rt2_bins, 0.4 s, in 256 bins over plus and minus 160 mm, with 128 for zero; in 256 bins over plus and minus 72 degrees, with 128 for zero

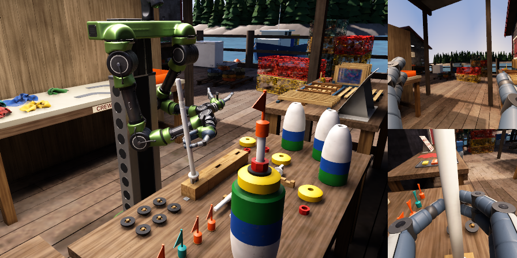R 461 -221 251, -3 -98 -19, -100 3 0, 14, tips 0 -16 145, 12 15 146, -12 15 146. L 178 441 312, -39 84 38, 88 46 -12, 126, tips 0 75 145, 12 -74 147, -12 -74 147. Base. Camera 1177 -1096 726, -58 74 -34, 79 62 -1

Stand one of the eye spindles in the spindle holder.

0 127 151 118 115 128 127 255 128 128 128 128 128 128 128 128 128 128 128 128 128 128 128 0 128 128 128 128 128 128 128 128 128 128 128 128
